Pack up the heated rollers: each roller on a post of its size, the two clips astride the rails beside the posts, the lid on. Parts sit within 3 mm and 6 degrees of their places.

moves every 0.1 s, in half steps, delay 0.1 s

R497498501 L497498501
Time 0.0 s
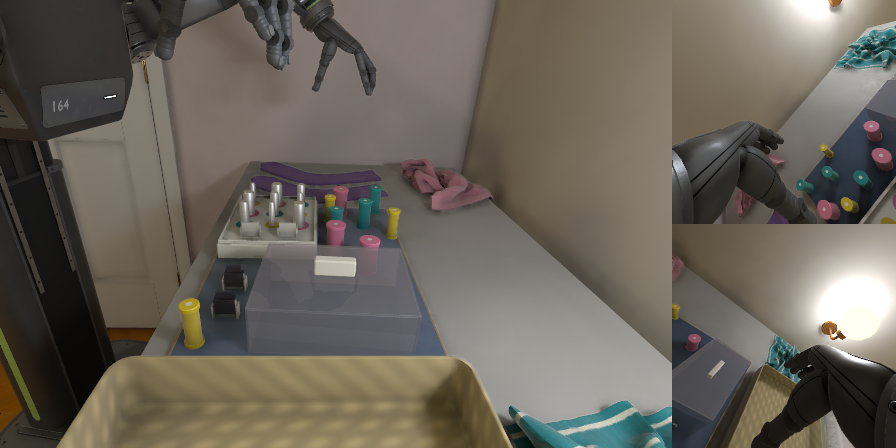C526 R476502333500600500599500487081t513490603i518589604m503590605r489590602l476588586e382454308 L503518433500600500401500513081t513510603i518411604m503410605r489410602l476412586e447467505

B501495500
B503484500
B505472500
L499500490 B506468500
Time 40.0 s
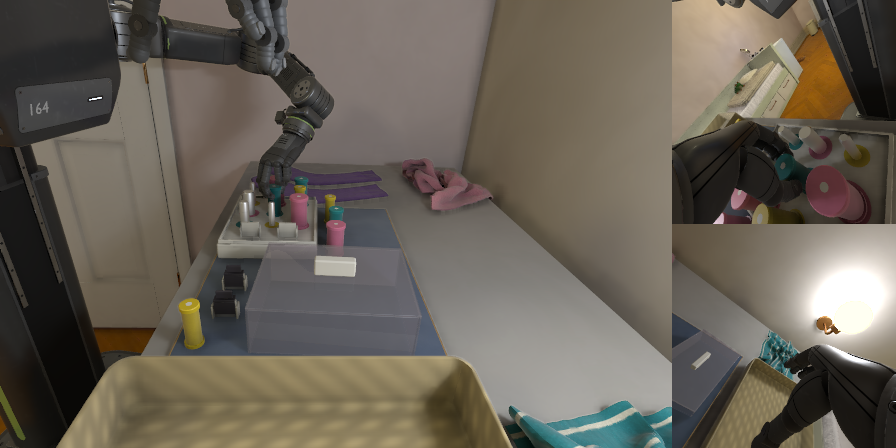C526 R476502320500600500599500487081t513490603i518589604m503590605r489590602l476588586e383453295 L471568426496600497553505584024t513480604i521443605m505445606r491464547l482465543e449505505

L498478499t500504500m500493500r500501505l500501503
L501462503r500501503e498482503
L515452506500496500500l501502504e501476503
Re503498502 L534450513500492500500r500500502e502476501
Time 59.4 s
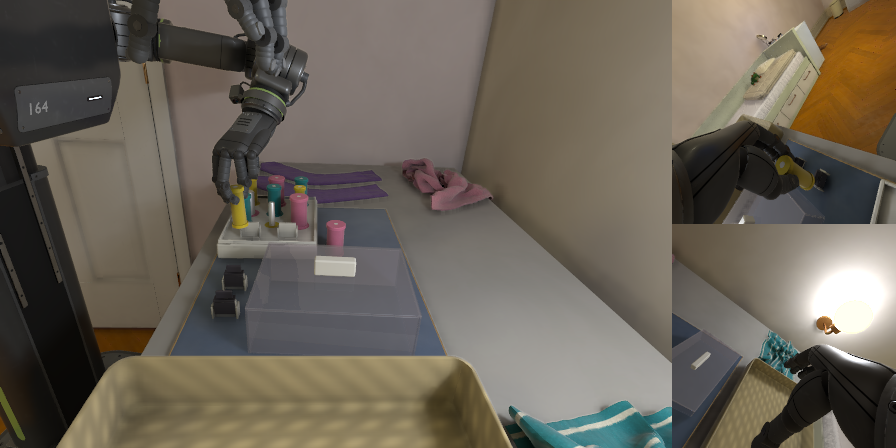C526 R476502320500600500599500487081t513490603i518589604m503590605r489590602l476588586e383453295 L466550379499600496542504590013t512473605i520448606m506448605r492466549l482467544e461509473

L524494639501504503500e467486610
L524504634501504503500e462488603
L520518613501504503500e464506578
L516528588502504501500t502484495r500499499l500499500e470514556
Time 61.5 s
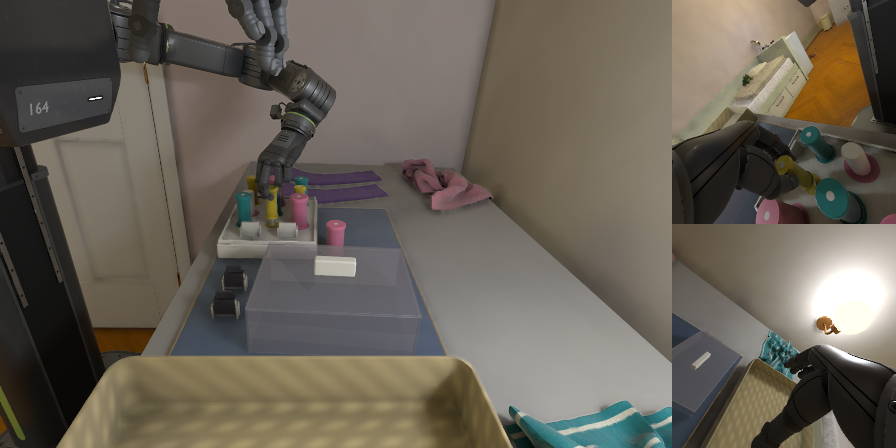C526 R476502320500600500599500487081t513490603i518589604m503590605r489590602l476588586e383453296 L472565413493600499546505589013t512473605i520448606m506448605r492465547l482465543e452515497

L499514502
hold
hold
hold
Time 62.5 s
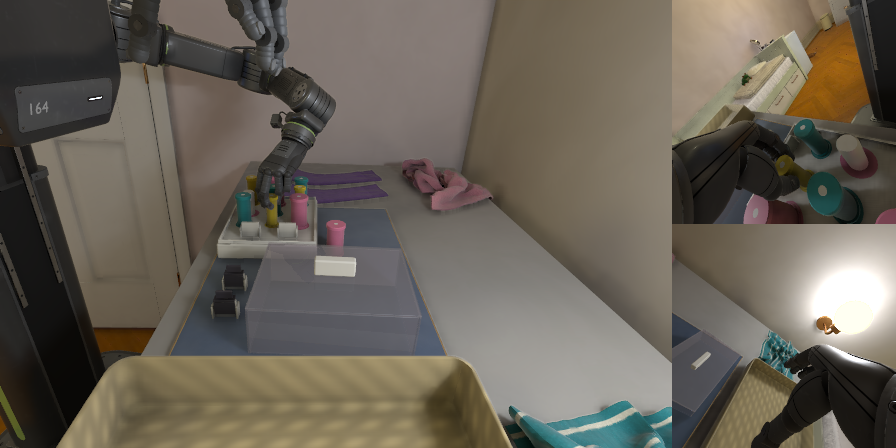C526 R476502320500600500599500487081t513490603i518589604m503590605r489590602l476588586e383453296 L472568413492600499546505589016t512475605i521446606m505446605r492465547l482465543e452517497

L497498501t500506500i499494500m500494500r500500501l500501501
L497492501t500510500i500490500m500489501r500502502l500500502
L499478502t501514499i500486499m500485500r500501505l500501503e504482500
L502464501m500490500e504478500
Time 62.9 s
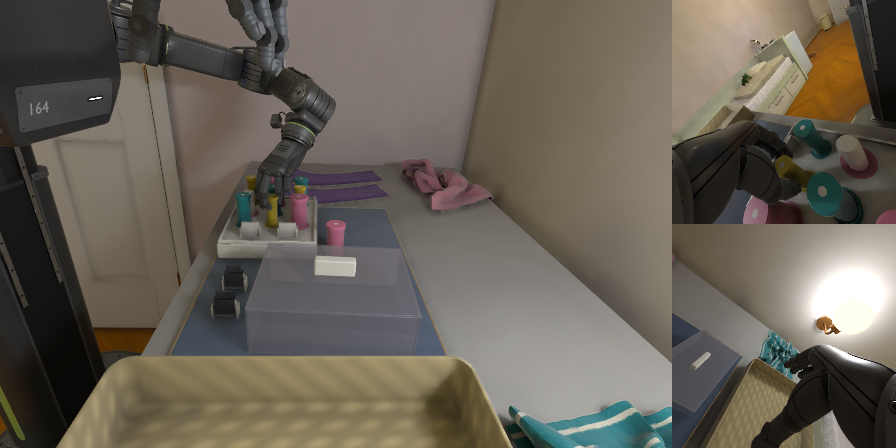C526 R476502320500600500599500487081t513490603i518589604m503590605r489590602l476588586e383453296 L472568413492600499546505589028t512481605i520440606m505440605r492466548l481465544e452517497

L517454494499498497500t500506500r500500503l501502504
L540450484499496497500t500502500r500500502
L574460469499494497500l501501503
L601476457499492495500r500500502
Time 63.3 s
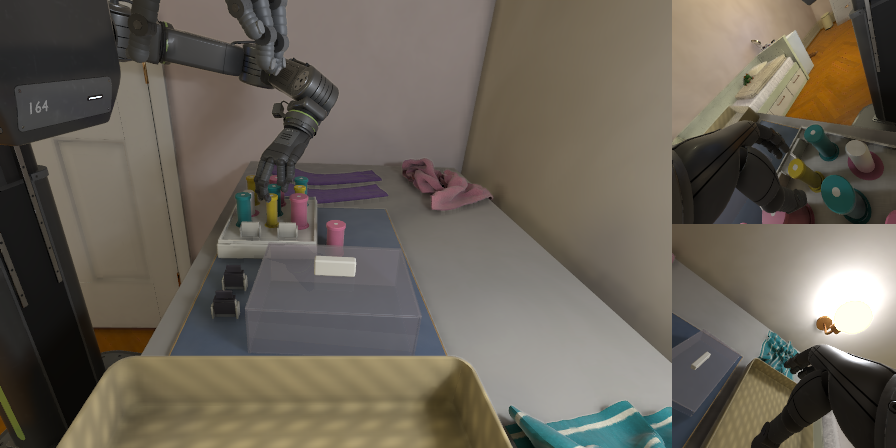C526 R476502320500600500599500487081t513490603i518589604m503590605r489590602l476588586e383453295 L475562412493600498545504589049t512491604i520430605m506430605r492466553l482467548e453513496

L620498449497492494500l500500501
L622516448497490494500r500500502e531506393
L603534458497492494500i500501500e525508401
L576546468500492493500
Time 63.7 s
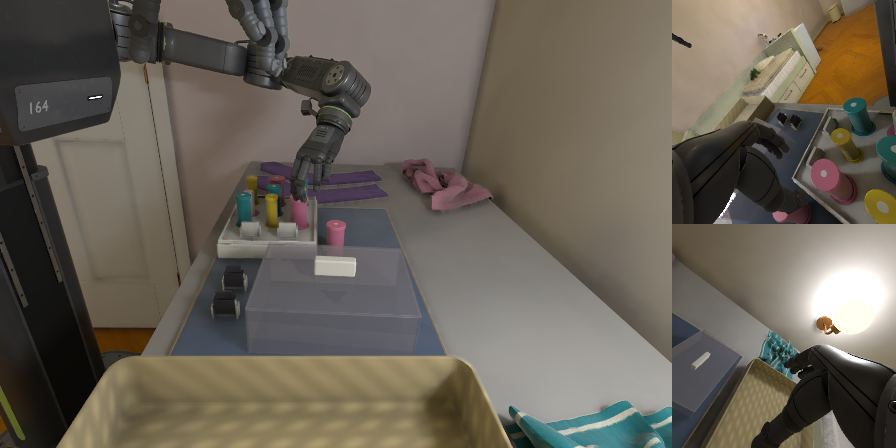C526 R477502320500600500599500487081t513490603i518589604m503590605r489590602l476588586e383453295 L490559406495600497542505591049t513491604i520430605m506430605r492466555l482468550e458514482

L545544482
L521534491
L507520500
hold
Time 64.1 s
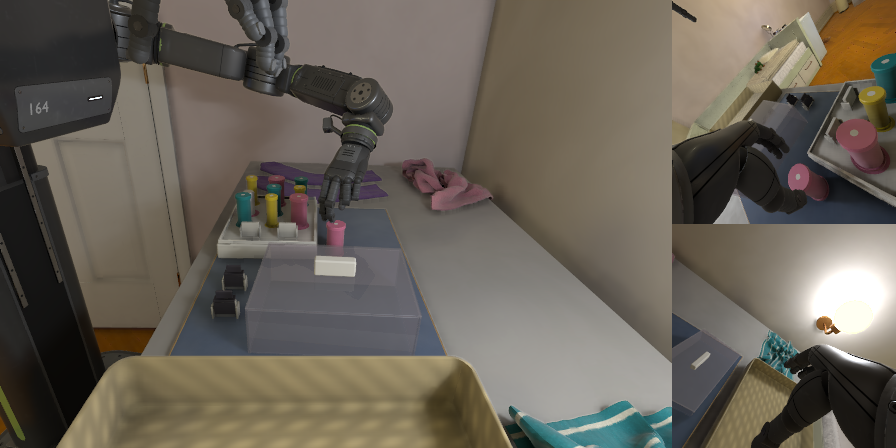C526 R476502320500600500599500487081t513490603i518589604m503590605r489590602l476588586e383453295 L502566401497600497538504592048t513491604i520430605m506430605r492466556l482467550e460515472

hold
hold
hold
L497520501498500499500t500495500i500505500m500505500
L498538499
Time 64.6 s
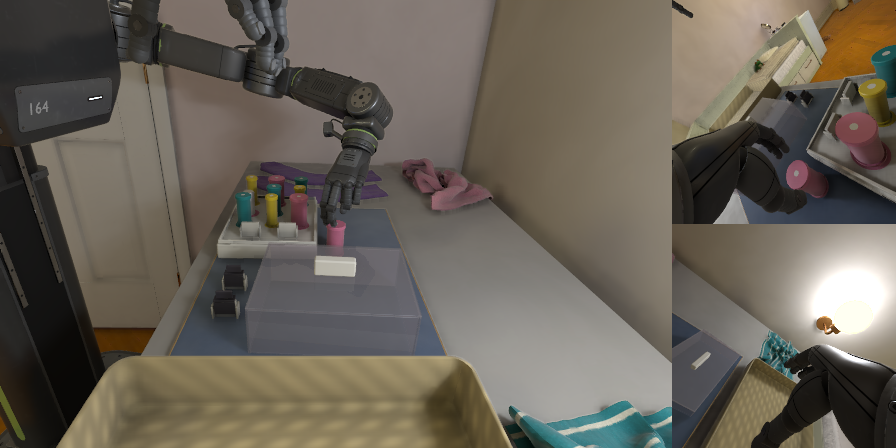C526 R476502320500600500599500487081t513490603i518589604m503590605r489590602l476588586e383453295 L503568401498600497538504592048t513491604i520430605m506430605r492466556l482467550e460516471

L498544499t500495500i500505500m500505500
L499536502t500496500i500505500m500505500
L497522501t500496500m500505500
Lt500496500i500504500m500505500
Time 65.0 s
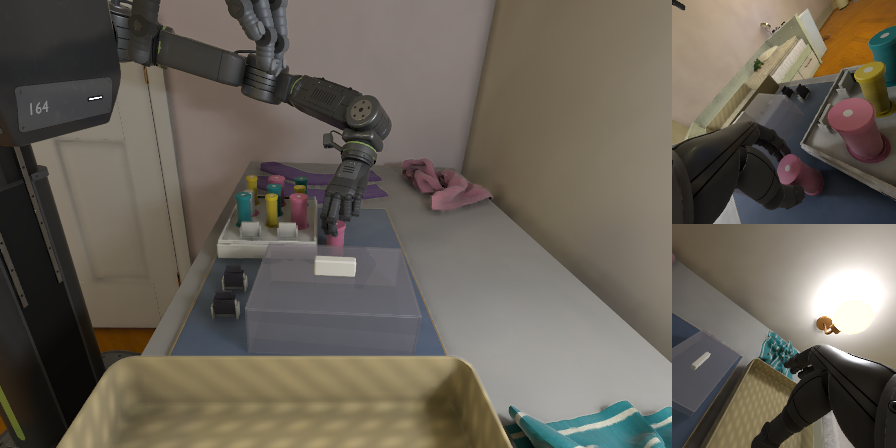C526 R476502320500600500599500487081t513490603i518589604m503590605r489590602l476588586e383453295 L503574401498600496538504592036t513485604i520437605m505436605r492466556l482467550e460519470

Lt500496500i500504500m500505500
Lt500496500i500504500m500505500
Lt500496500i500504500m500505500
L499496502t499500500i500499500m500501500
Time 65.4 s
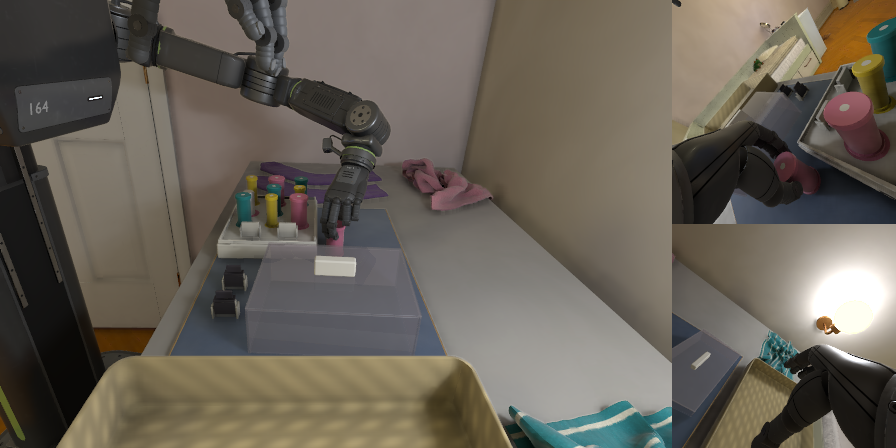C526 R476502320500600500599500487081t513490603i518589604m503590605r489590602l476588586e383453295 L503575400499600496538504592028t513482604i520441605m505442605r492466556l482467550e460520470

L498482503t500494499i500501500m500502499r500500499
L498460503500502500500t501488497i499504499m500504498r500500497l500500498
L491426508500506500500t502484496i499507498m499507497l501500498
L480398511500510500500r500500497l501500498e507448527
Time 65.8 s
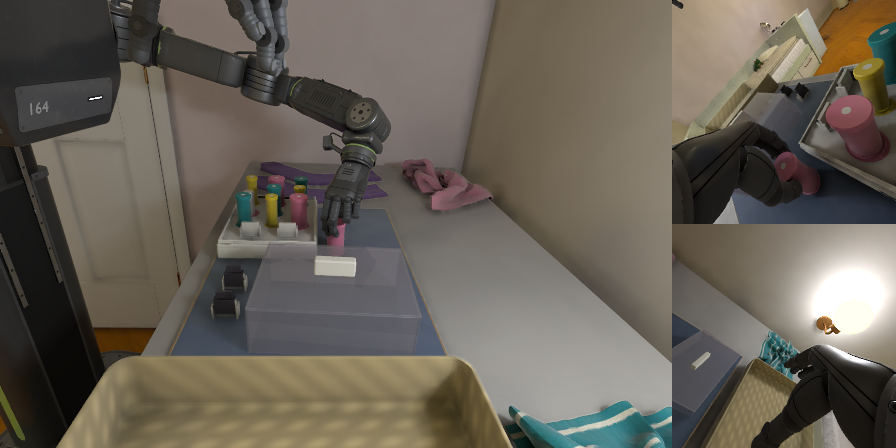C526 R477502320500600500599500487081t513490603i518589604m503590605r489590602l476588586e383453295 L503573401499600496538504592026t513481604i520441605m506443605r492466555l482467549e460519470

L459382523500514500500i499508498m500508497l501500498e502428552
L438380536500516500500r500500498l500500498e496416571
L413396551500516500500t501486497m500507498r500500498l500500498e487418590
L392420563499516502500r499500498l500500498e472442604
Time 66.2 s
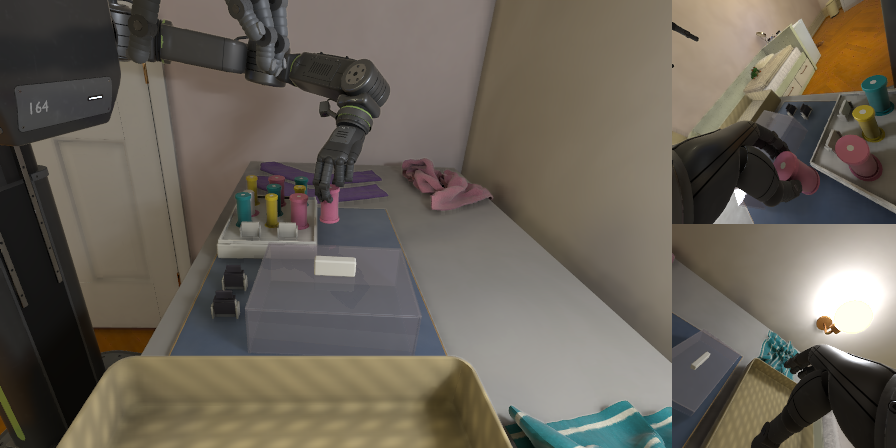C526 R476502320500600500599500487081t513490603i518589604m503590605r489590602l476588586e383453295 L500559402499600496543504590025t513480604i520442605m505444605r492466552l483467547e460509478

L377448572501516503500e464462606
L369470575501516503500r500499498l500499499e453482605
L367496578501516503500e448494602
Re504496500 L369514575501516503500
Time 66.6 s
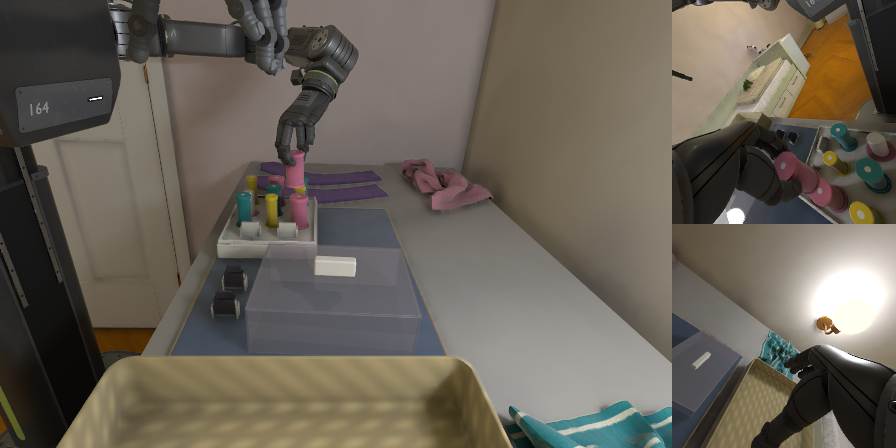C526 R476502320500600500599500487081t513490603i518589604m503590605r489590602l476588586e383454296 L481546413500600496552503585025t513480604i520442605m505444605r492466549l482467545e455501495

L387532564501516503500
L411542550501514503500t500485496r499499499l500499499
L443542531
L469534517
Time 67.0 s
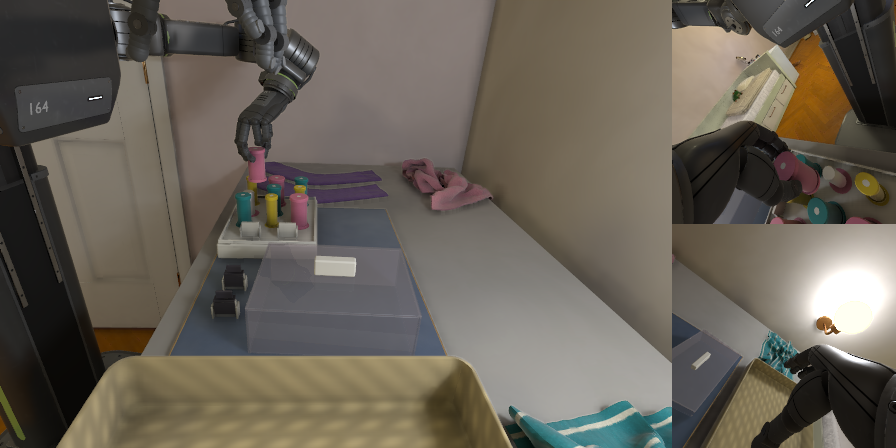C526 R476502320500600500599500487081t513490603i518589604m503590605r489590602l476588586e383453295 L462549423499600497559503581025t513480604i520442605m505444605r492465548l482466544e447501508

L486520508499502502500
hold
hold
L497500501
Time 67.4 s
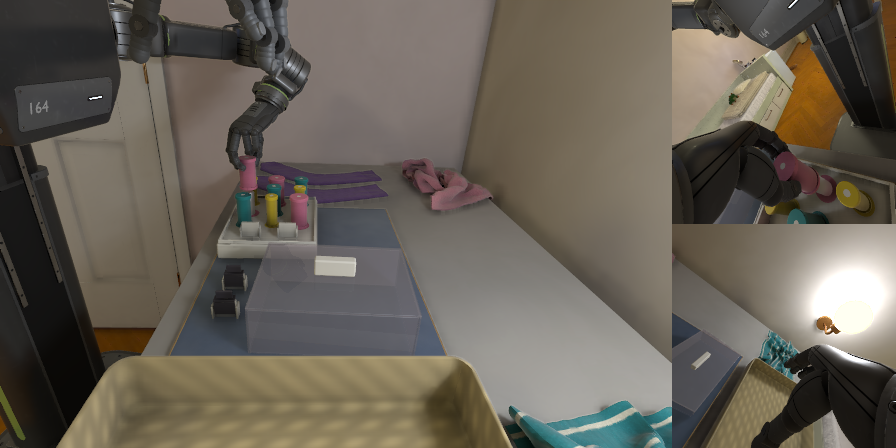C526 R477502320500600500599500487081t513490603i518589604m503590605r489590602l476588586e383453295 L458554425498600497560504580025t512480604i520442605m505444605r491465548l482465543e445503510

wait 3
L498502499502500501500
L498508499503500502500
L498518499
L498530499
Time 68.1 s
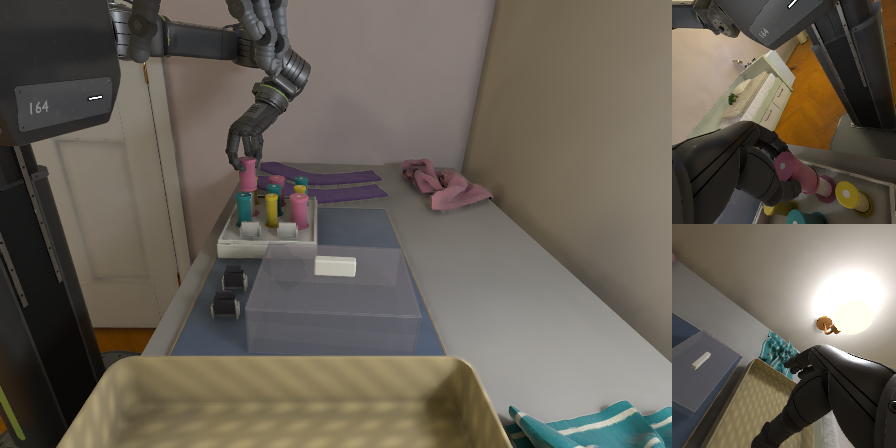C526 R476502320500600500599500487081t513490603i518589604m503590605r489590602l476588586e383453295 L458554425497600497560504580025t512480604i520442605m505444605r491465548l482465543e445504510

L498540499
L497550501
L499550502
L499548502
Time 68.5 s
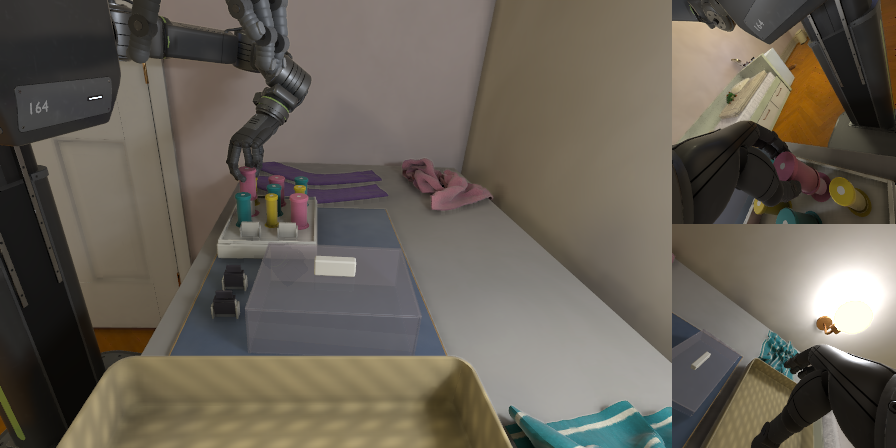C526 R476502320500600500599500487081t513490603i518589604m503590605r489590602l476588586e383453295 L458560425497600498560504580025t512480604i520442605m505444605r491465548l482465543e446506509

L497536501
L497526501t502485497r500499499l500499499
hold
hold
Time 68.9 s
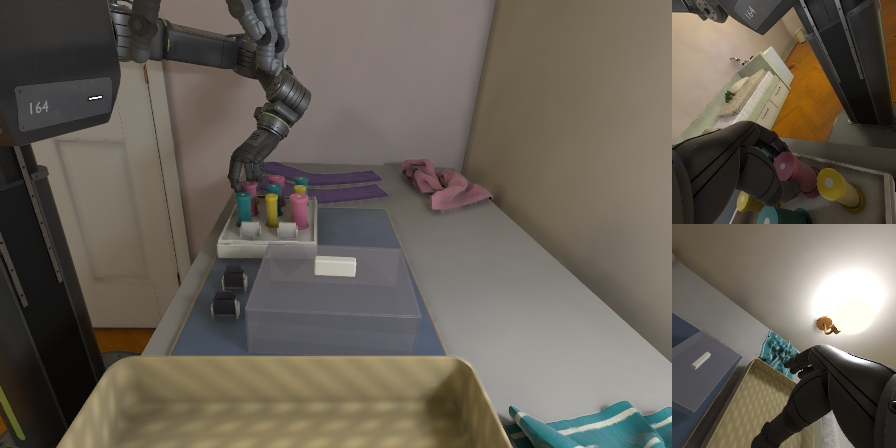C526 R476502320500600500599500487081t513490603i518589604m503590605r489590602l476588586e383453295 L458567425497600498560503580025t512480604i520442605m505444605r491465547l482465543e446509508

hold
hold
L498500499t501489497i500505499m500505498
L498502499t500496500i500502500m500502500
Lt500501500i500499500m500499500
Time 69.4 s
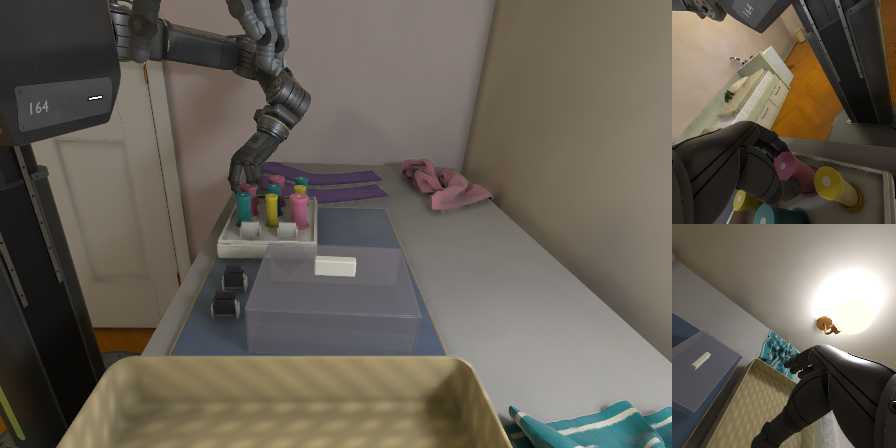C526 R476502320500600500599500487081t513490603i518589604m503590605r489590602l476588586e383453295 L458568425497600498560503580025t512480605i520442605m505443605r491464547l482464542e446510508

Lt500501500m500499500
Lt500501500i500498500m500498500
L499500502t500502500i500497500m500497500
L499496502t500506500i500494500m500493500r500501501l500501501
L499490502t500507500i500493500m500492500l501502502
L497478501i500496500r500501505l500501503
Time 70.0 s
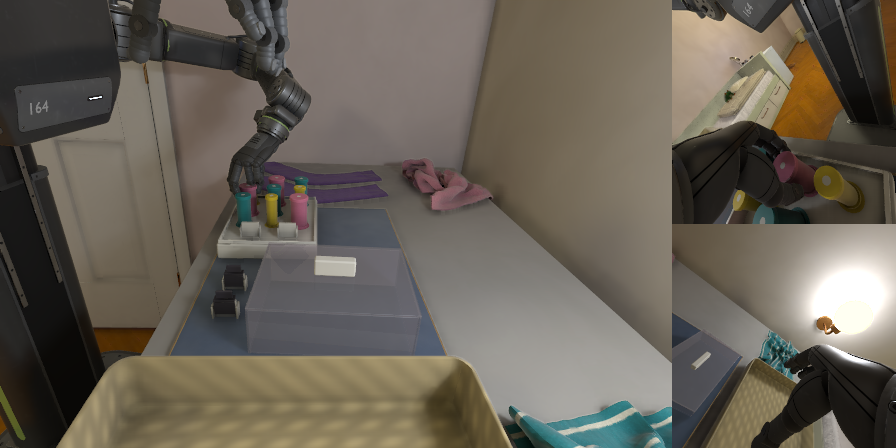C526 R477502320500600500599500487081t513490603i518589604m503590605r489590602l476588586e383453295 L458568425497600498560503580036t512486605i520436605m505437605r491465547l482465543e446510508

L497464498500498500500t500502500i500498500m500497500r500501504l501502504
L499450481500490500500l500501505
L502444457499480502500r500501503
L507456421497470501500e530480464
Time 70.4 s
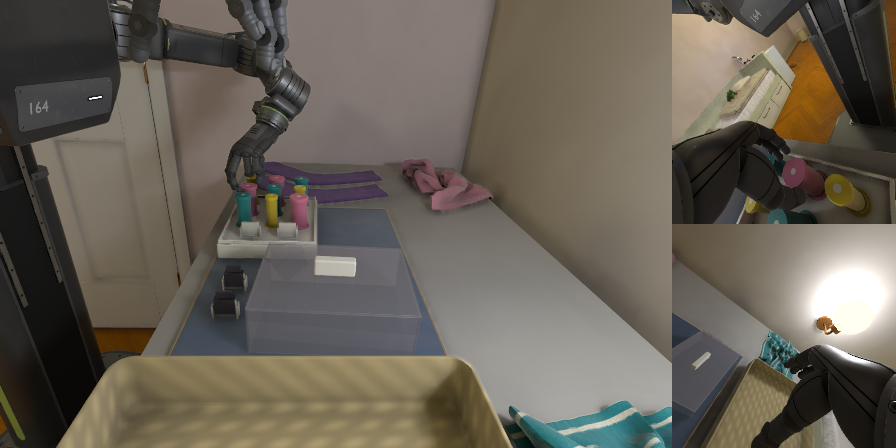C526 R476502320500600500599500487081t513490603i518589604m503590605r489590602l476588586e383453295 L458562424497600498558503581043t512489605i520433605m505433605r492466552l482467548e446508509

L507474391496462500500l501500501e542488439
L510494372496456500500r500500502e548490424
L509508360493454500500e549498411
L508522359493452500500e547500402
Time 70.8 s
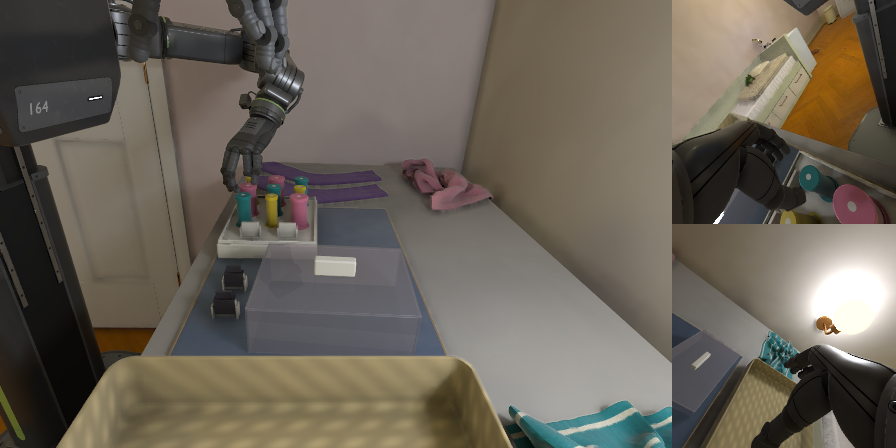C526 R477502320500600500599500487081t513490603i518589604m503590605r489590602l476588586e383453296 L460558407497600496540505591043t512489605i520433605m505433605r492467555l482467550e451506501

L508532359491452499500
L507540363492452498500
L508546371492454498500
L506550390494460499500
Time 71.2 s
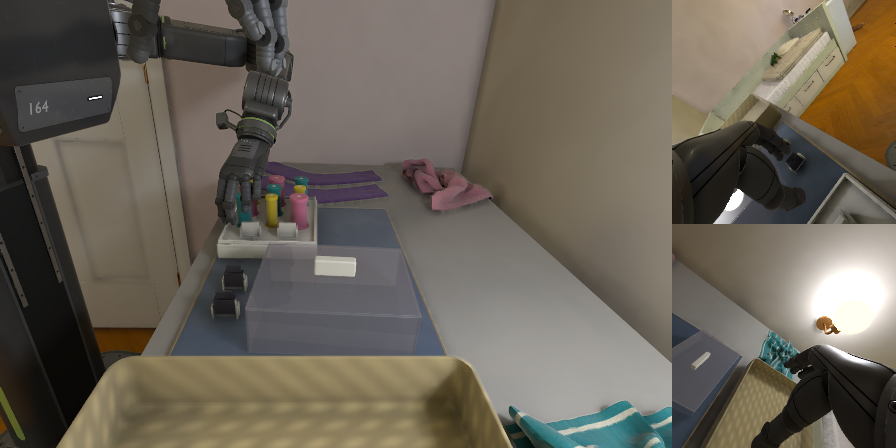C526 R476502320500600500599500487081t513490603i518589604m503590605r489590602l476588586e383453295 L463564384498600493515507599043t512489605i520433605m505433605r492467555l482467550e459506484

L503550414494468499500
L500544447494478499500
L499532474497486498500e501520470
hold
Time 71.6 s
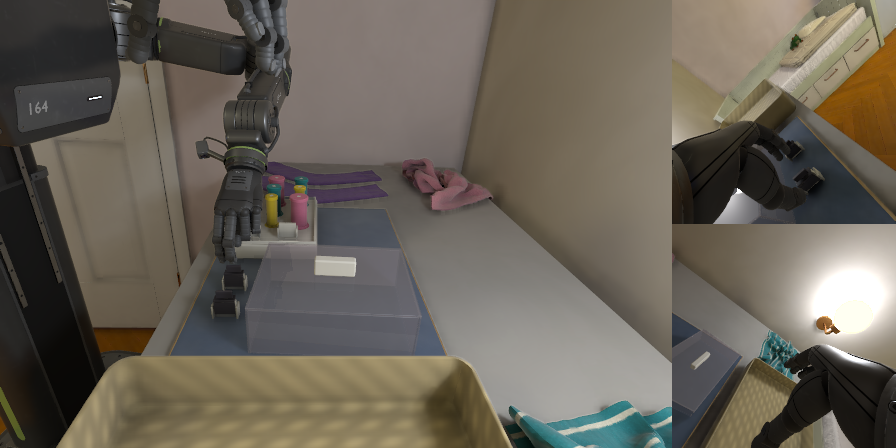C526 R476502320500600500599500487081t513490603i518589604m503590605r489590602l476588586e383453295 L464571371500600490498510599043t512489605i520433605m505433605r492467555l482467550e462510471

L498508499498496499500
hold
hold
hold
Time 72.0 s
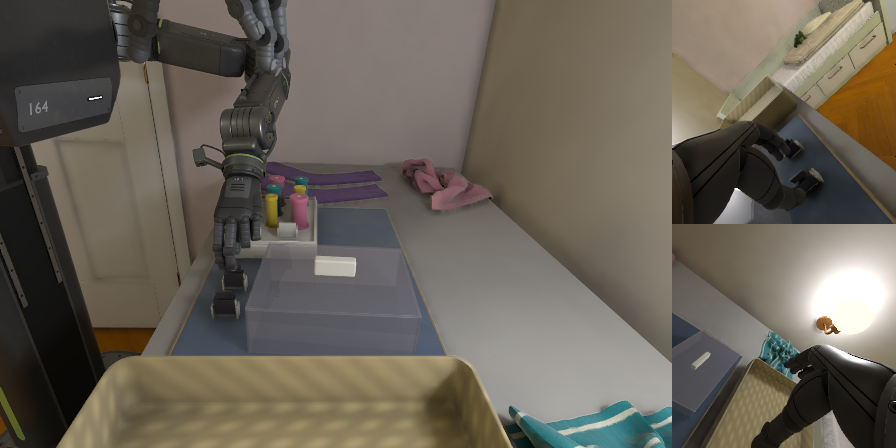C526 R476502320500600500599500487081t513490603i518589604m503590605r489590602l476588586e383453296 L464573370500599490496510599043t512489605i520433605m505433605r492467555l482467550e462511469

hold
hold
hold
L501500503
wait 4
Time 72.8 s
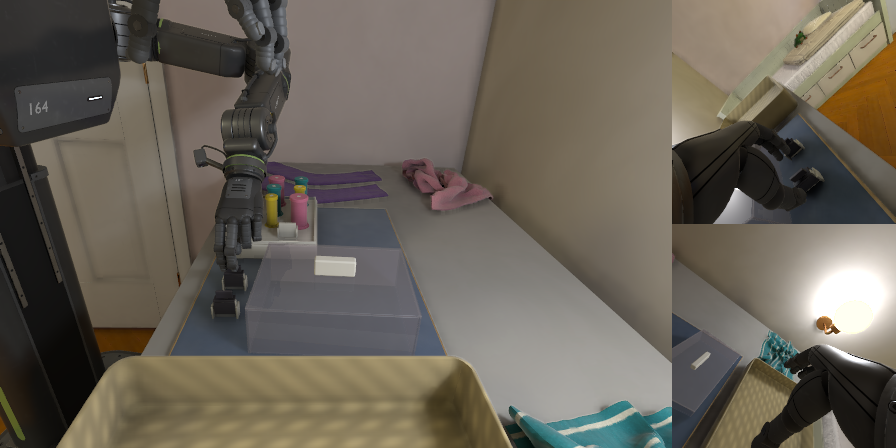C526 R476502320500600500599500487081t513490603i518589604m503590605r489590602l476588586e383453295 L464573370500599489495511599043t512489605i520433605m505433605r492467555l482467550e462512469

L498510503t500495500i500505501m500505500
L496520502
L496524502t500495500i500505500m500505500
L496520502t500495500i500507500m500505500
Lt500495500i500507500m500505500
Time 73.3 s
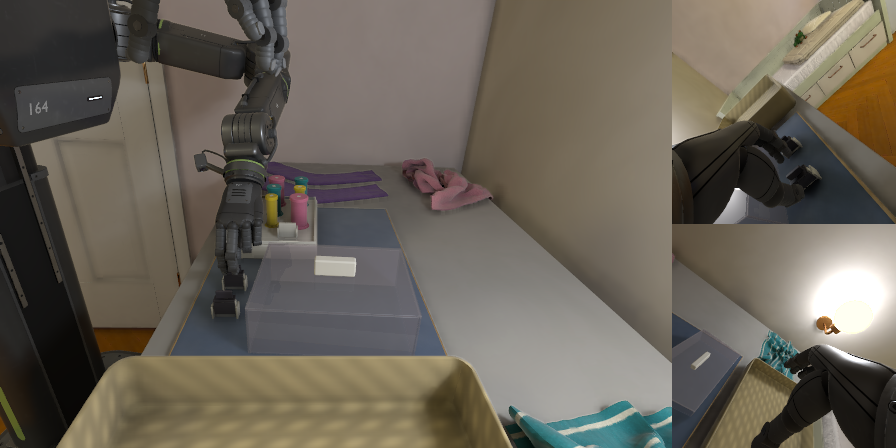C526 R476502320500600500599500487081t513490603i518589604m503590605r489590602l476588586e383453295 L464576370500599489495511599034t512485605i520438606m505438605r492467555l482467550e461513469

Lt500494500i500506500m500505500
L499500502t500494500i500507500m500505500
L499500502t500494500i500507500m500505500
Lt500494500i500507500m500506500
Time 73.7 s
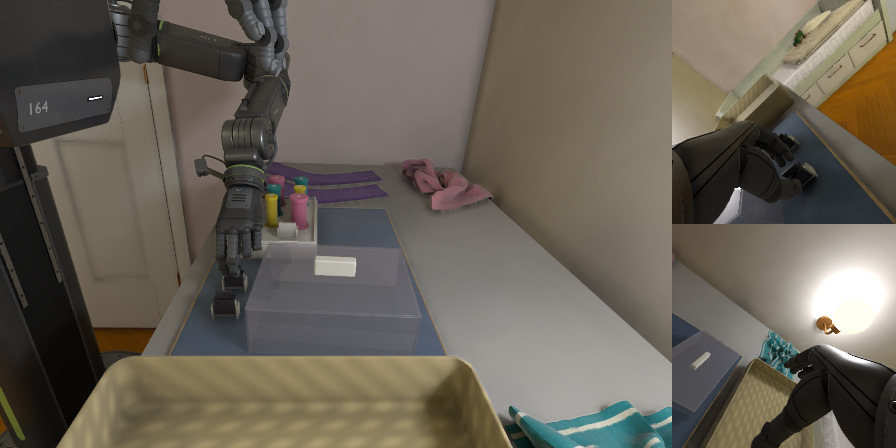C526 R476502320500600500599500487081t513490603i518589604m503590605r489590602l476588586e383453295 L464577370500599489495511599021t512478605i520446606m505444605r492467555l482467550e461514469

Lt500494499i500507499m500506499
Lt500494499i500507499m500506499
Lt500494500i500506500m500505500
Lt500496500i500501500m500504500
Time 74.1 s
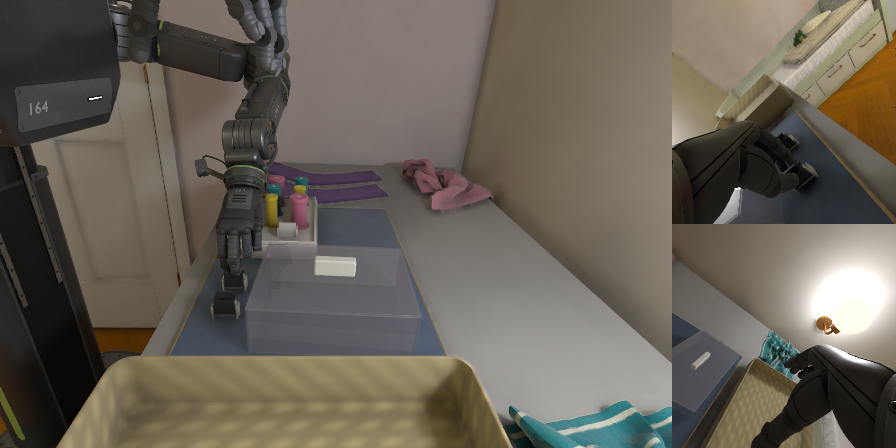C526 R476502320500600500599500487081t513490603i518589604m503590605r489590602l476588586e383453295 L464577370500599489495511599005t512471604i520455606m505451605r492467555l482467550e461514469

Lt500499500m500504500
Lt500497499i499504499m500501500
Lt501491497i498507498m500502498r500499499
Lt502486495i497509497m500505497r500500497l500500498
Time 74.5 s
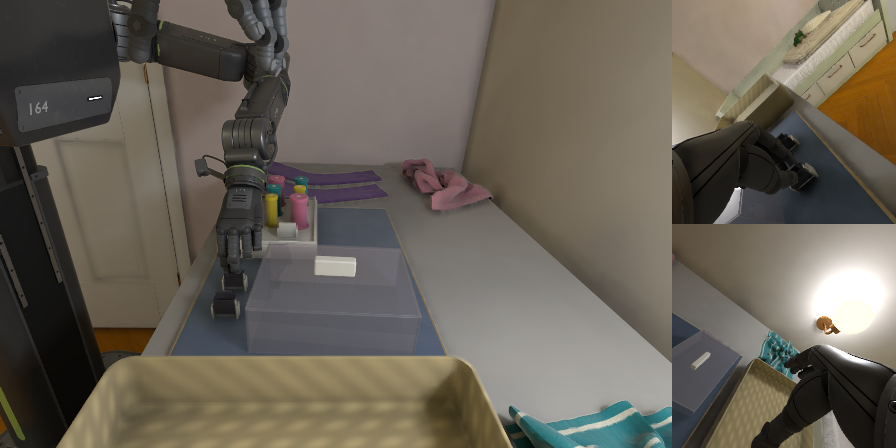C526 R476502320500600500599500487081t513490603i518589604m503590605r489590602l476588586e383453295 L464577370500599489495511599001t512469605i521455606m505455605r492467555l482467550e461514469

L498498503t502484494i497510496m499506497
L498486503l501500498
L498472503r500500498l501500498
L498456503501498498500r500500498
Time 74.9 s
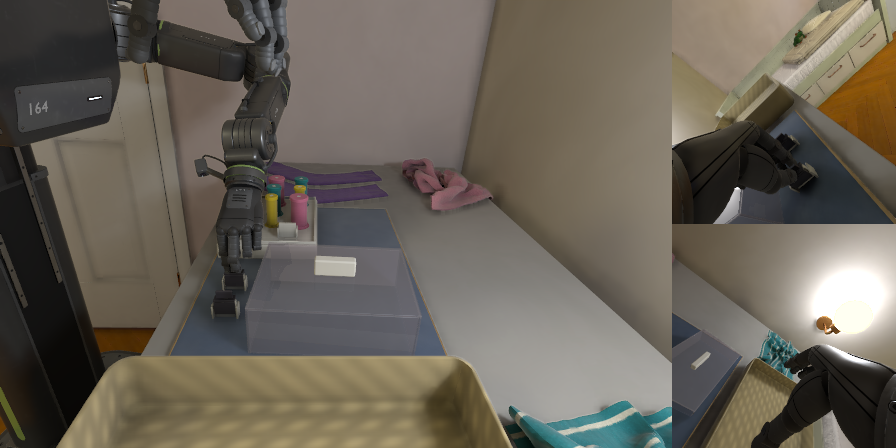C526 R476502320500600500599500487081t513490603i518589604m503590605r489590602l476588586e383453295 L464577370500599489495511599000t512467604i520456606m505455605r492467553l482467548e461514469

L498446508r500500498l500500498
L497440529500500496500
L496438555501500491500r500500498l500500498
L495440585501502487500e488454585
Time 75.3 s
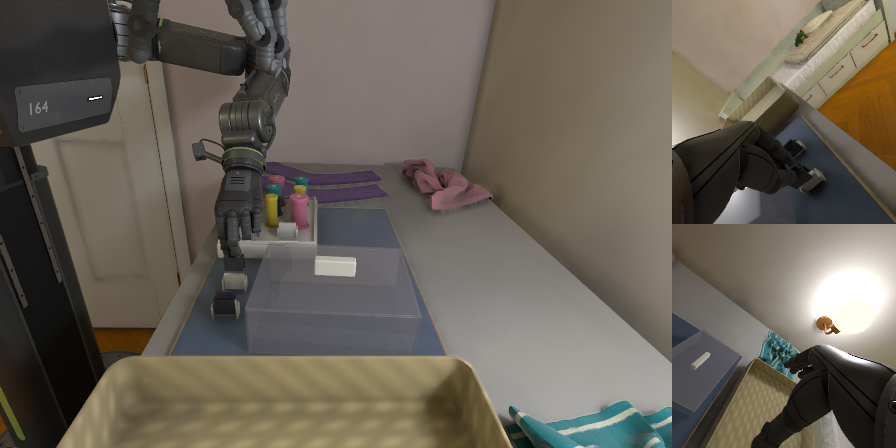C526 R476502320500600500599500487081t513490603i518589604m503590605r489590602l476588586e383453295 L464569371502599490495510599000t512467604i520456606m504455605r492467550l482467545e462510471

L495446605500500484500e478456603
L494456619500502484500e466462614
L494470619501500487500r500499499l500499499e458472612
L495492601501502487500e458488596
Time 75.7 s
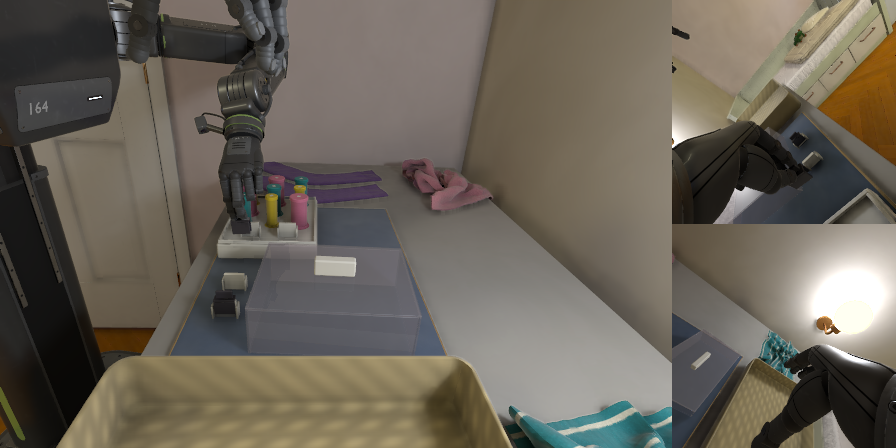C526 R476502320500600500599500487081t513490603i518589604m503590605r489590602l476588586e383453295 L464560386510599490496511599000t512467604i520456606m504455605r492467549l482467544e458503487

L495512576e466500566
L496520546501500494500
L496520523t502486495r499499499l500499499
L498512508501500498500
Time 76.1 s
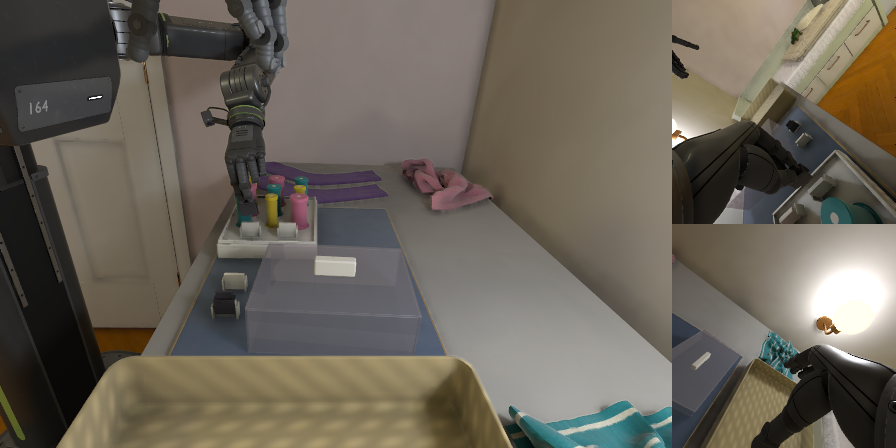C526 R476502320500600500599500487081t513490603i518589604m503590605r489590602l476588586e383453295 L463560399515598490497511599000t512467604i520456606m504455605r492466548l482466543e452502499

L498508503
hold
Lr500499500
hold
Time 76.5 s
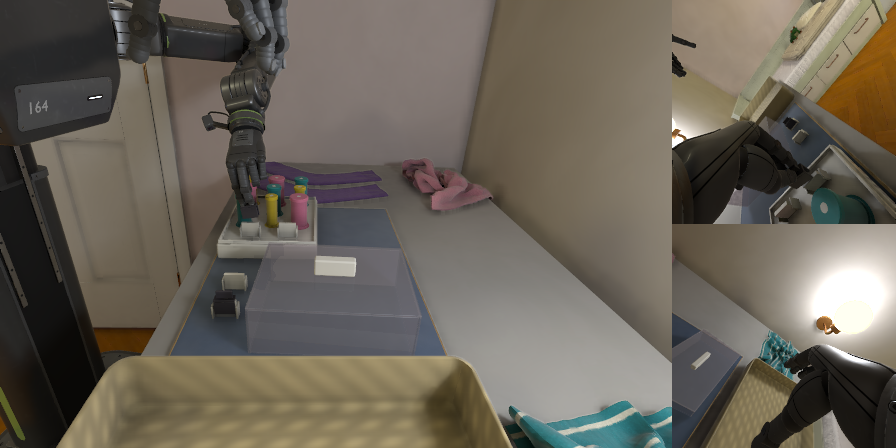C526 R476502320500600500599500487081t513490603i518589604m503590605r489590602l476588586e383453295 L463562401516598490497510599000t512468604i520457606m504455605r491465547l482465543e452503500

hold
L497502498504492500500
L496504495507486500500
L496512495507486500500
L498516496
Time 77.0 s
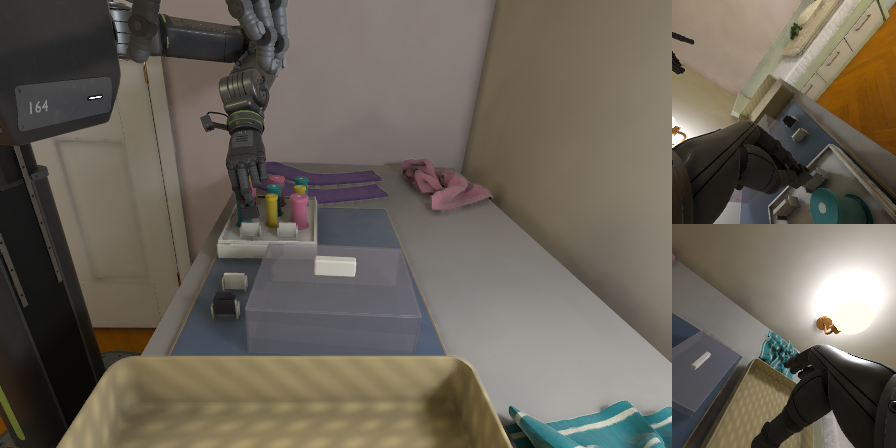C526 R476502320500600500599500487081t513490603i518589604m503590605r489590602l476588586e383453295 L463563401516598492494509599000t512468604i520457606m504455605r491464547l482465542e452504499

L498520499
L497518501
L493514500
L490510501499500502500
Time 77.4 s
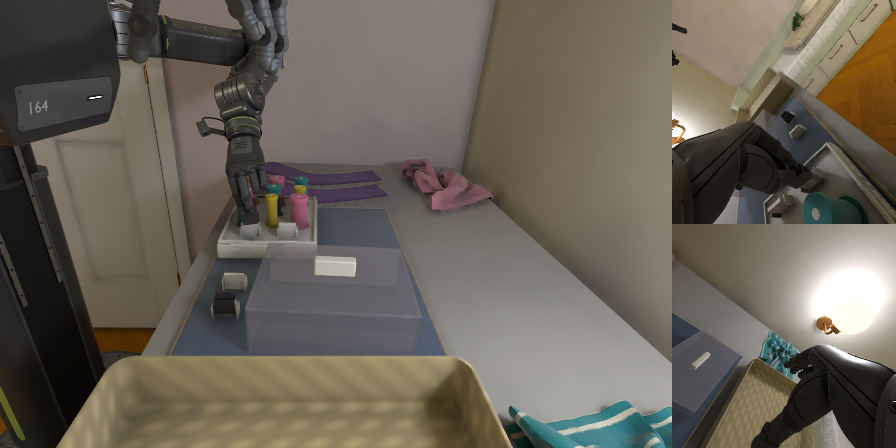C526 R476502320500600500599500487081t513490603i518589604m503590605r489590602l476588586e383453295 L463566400517598495490507599000t512468604i520457606m504455605r491464547l482465542e453506498

L493508500499500509500
L501510503501500519500
L510514503500500528500
L515514502499500530500
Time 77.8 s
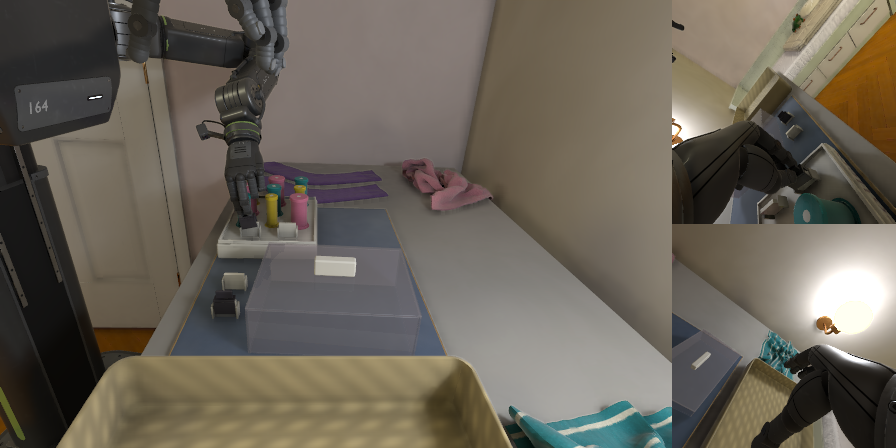C526 R476502320500600500599500487081t513490603i518589604m503590605r489590602l476588586e383453295 L462567400513599495490506599000t512468604i520457606m504455605r491464547l482465542e453507498

L511512502
L506504501498500511500
L502500501
hold
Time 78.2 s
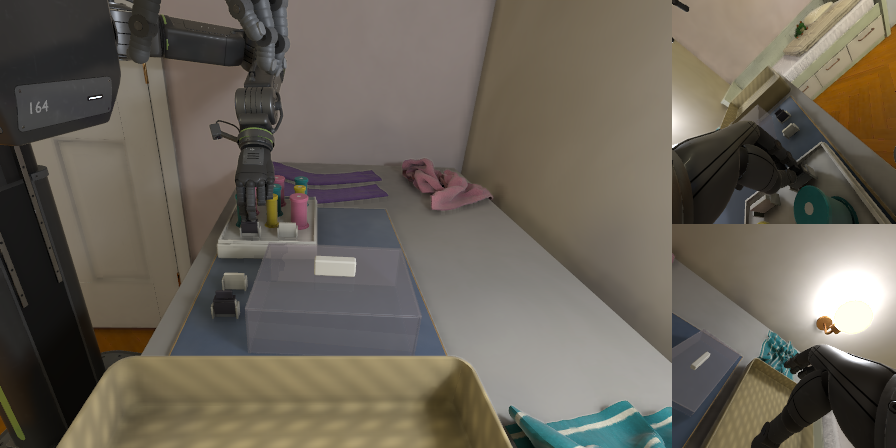C526 R477502320500600500599500487081t513490603i518589604m503590605r489590602l476588586e383453295 L464570400500600494489505599000t512468604i520457606m504455605r491464547l482465542e454506497

hold
hold
L497500501t501493498i499504499m500503499
L497502501t500501500i500501500m500501500
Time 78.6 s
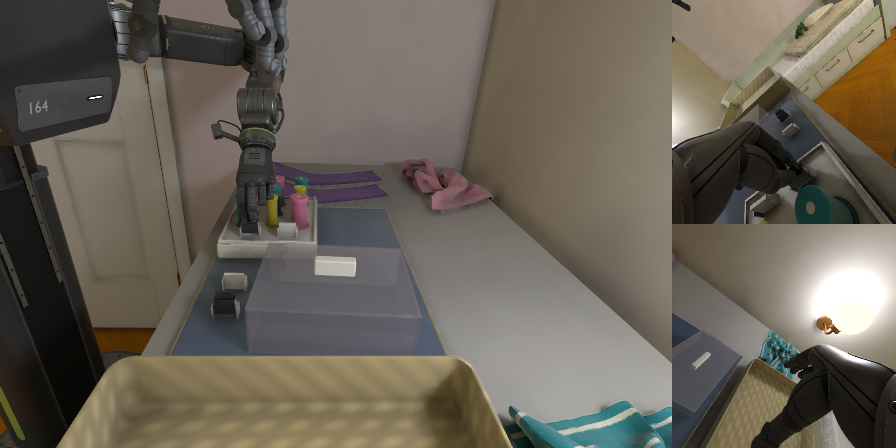C526 R476502320500600500599500487081t513490603i518589604m503590605r489590602l476588586e383453295 L464570400499600494489506599000t512468604i520457606m504455605r491464547l482465542e454505497

Li500499500m500499500
Lt500501500i500496501m500498500
Lt500501500i500496500m500497500
L499500502t500502500i500493501m500497500
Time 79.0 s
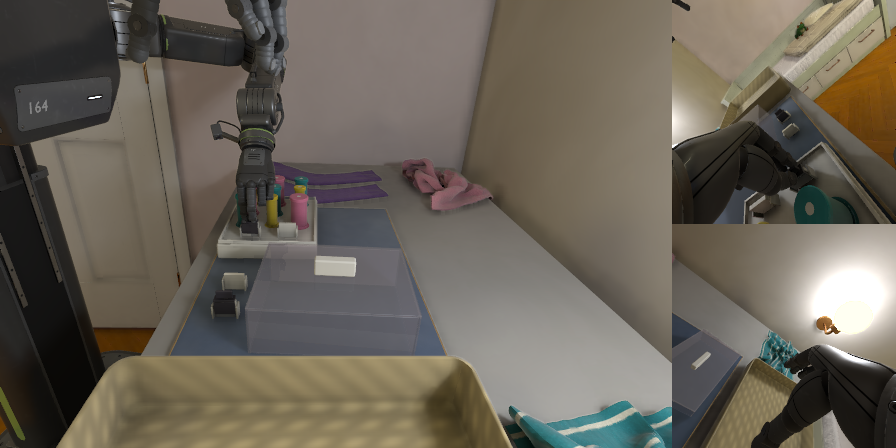C526 R476502320500600500599500487081t513490603i518589604m503590605r489590602l476588586e383453295 L464570400500600494489506599003t511470605i520455606m504454605r491464547l482465542e454506496

L499496502t501509500i500491500m500491500r500500502l500500502
L499492502t501510499i501487499m500493500r500501503l500501503
L497478501t501505500i501491498m501495500r500502504l501502505
L498468496t501500500i500496499r500501505l500501502e503478499
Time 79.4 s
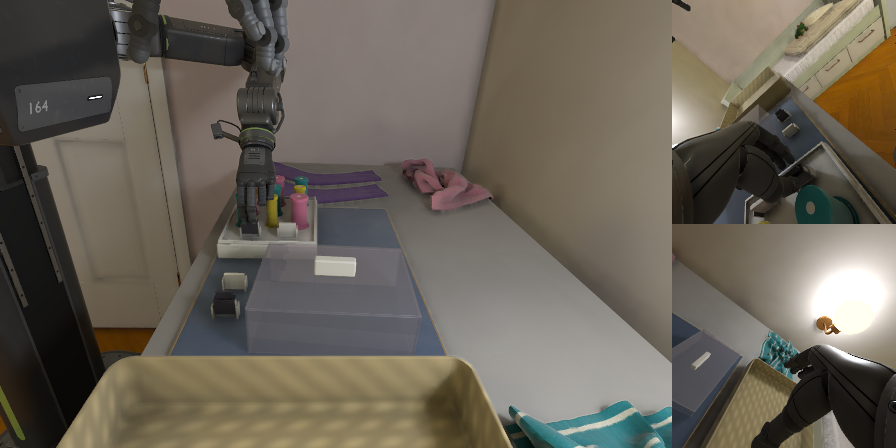C526 R476502320500600500599500487081t513490603i518589604m503590605r489590602l476588586e383453295 L464569400499600494489506599019t512478604i520446606m504446605r491465550l482466545e454505497

L498462476l500500501e512476479
L498464448498502499500t500499500i500501500r500500503l500500501e523482453
L497476413e533494422
L499490386496504500500r500500502e538504395
